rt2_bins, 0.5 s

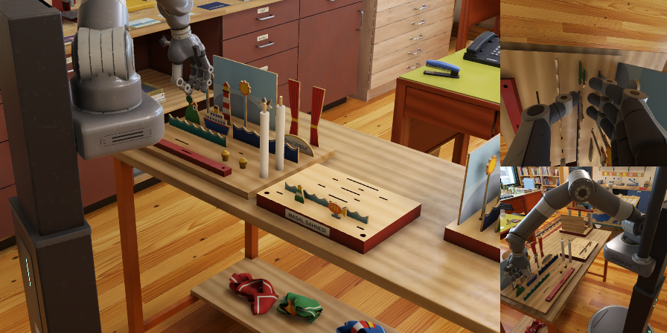R 507 504 154, 20 5 -98, 94 28 20, 13, tips 0 -19 176, 30 17 178, 0 17 178, -30 17 178. Base. Camera -412 -1423 917, 45 77 -44, 86 -50 0

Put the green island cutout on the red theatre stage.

0 132 143 120 128 128 128 232 128 128 128 128 128 128 128 128 128 128 128 128 128 128 128
